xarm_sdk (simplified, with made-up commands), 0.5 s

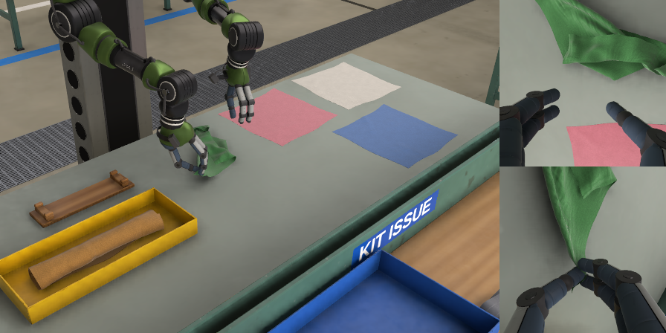R 471 -120 849, 35 34 -87, 63 61 48, 0, tips 0 -6 144, 12 3 145, -12 2 146. L 400 91 900, 25 -15 -96, -92 28 -28, 58, tips 0 38 146, 12 -37 147, -12 -37 147. Base. Camera 1497 -982 1724, -59 60 -54, 71 71 2
right.set_servo_cartesian([470.6, -119.7, 849.4, 151.0, 0.0, 134.4])
right.set_gripper_position(0)
right.move_thumb(0.0, -6.2, 144.4)
right.move_index(11.5, 2.5, 145.4)
right.move_middle(-11.5, 2.2, 146.0)
left.set_servo_cartesian([399.9, 91.1, 899.6, -163.7, -3.9, -108.0])
left.set_gripper_position(391)
left.move_thumb(0.0, 38.4, 145.7)
left.move_index(11.5, -36.6, 146.6)
left.move_middle(-11.5, -36.7, 146.6)
base.move(0.0, 0.0, 0.0)

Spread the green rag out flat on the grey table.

right.set_servo_cartesian([467.0, -101.2, 916.3, 143.5, 0.1, 134.3])
right.move_thumb(0.0, 24.5, 123.8)
right.move_index(11.5, -20.4, 131.9)
right.move_middle(-11.5, -22.2, 131.1)
left.set_servo_cartesian([397.3, 97.2, 917.3, -159.5, -15.0, -94.4])
left.set_gripper_position(404)
left.move_thumb(0.0, 39.4, 145.7)
left.move_index(11.5, -37.9, 146.6)
left.move_middle(-11.5, -37.9, 146.6)
